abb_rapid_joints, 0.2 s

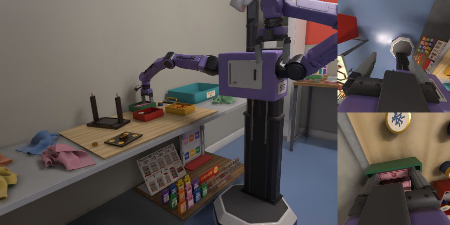R joints 124 65 -63 49 56 -74 105, 149 -827 50, 0 1 -100, -1 100 1, 84. L joints 159 59 62 115 4 -135 104, 350 240 409, 0 0 -100, 0 -100 0, 94. Torso joints 732. Base. Camera 1309 660 510, -65 -70 -28, -72 69 -8
T_ROB_R: MoveAbsJ [123.5,64.6,-63.3,48.7,56.5,-74.1,104.9], vmax, fine, tool0;
T_ROB_R: g_MoveTo 83.9;
T_ROB_L: MoveAbsJ [159.1,58.7,61.6,114.5,4.2,-135.3,104.0], vmax, fine, tool0;
T_ROB_L: g_MoveTo 94.0;
Set_torso [732.0];
Set_base [0.0,0.0,0.0];

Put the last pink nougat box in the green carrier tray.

T_ROB_R: MoveAbsJ [123.4,64.7,-63.1,48.5,56.4,-74.0,104.9], vmax, fine, tool0;
T_ROB_R: g_MoveTo 73.9;
T_ROB_L: MoveAbsJ [159.0,58.7,61.6,114.5,4.2,-135.2,104.0], vmax, fine, tool0;
Set_base [0.1,0.0,0.0];
